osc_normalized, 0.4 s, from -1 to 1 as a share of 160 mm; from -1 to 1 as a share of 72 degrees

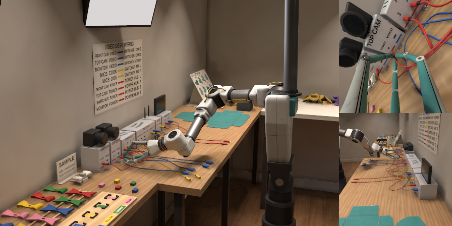R 756 -66 38, 91 0 -42, -42 0 -91, 6, tips 0 -15 201, 6 2 200, -7 2 200. Base. Camera -145 1704 717, 35 -91 -22, -93 -36 0

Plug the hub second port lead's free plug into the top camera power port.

[0.089, -0.014, 0.008, 0.002, -0.065, 0.000, 1.00, 0.000, 0.000, 0.000, 0.000, 0.000, 0.000, 0.000, 0.000, 0.000, 0.000, 0.000, 0.000]
